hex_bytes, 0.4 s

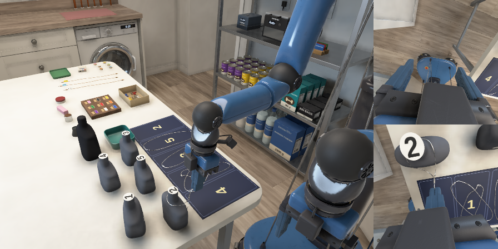R 36 574 568, -8 100 -6, -56 0 83, 0. L 227 470 307, 0 100 0, -65 0 76, 94. Base. Camera 651, 1 54 84, 100 -1 0

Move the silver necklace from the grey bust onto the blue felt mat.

9567D34908109AE7FDFF0800800800800800800000800800800
